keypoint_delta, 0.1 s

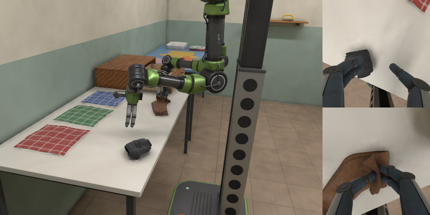R 25 607 1710, 3 100 4, 60 -5 80, 2, tips 0 -7 140, 12 11 144, -12 12 144. L -128 505 1109, -14 99 -2, -15 0 99, 59, tips 0 39 146, 12 -38 147, -12 -38 146. Base. Camera 642, 1 37 93, 100 -3 0

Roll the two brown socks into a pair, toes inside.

R497495496512500514506498507t500520489i500481491m500481491 L500500500499500504501500495t500500500i500500500m500500500 B500500500
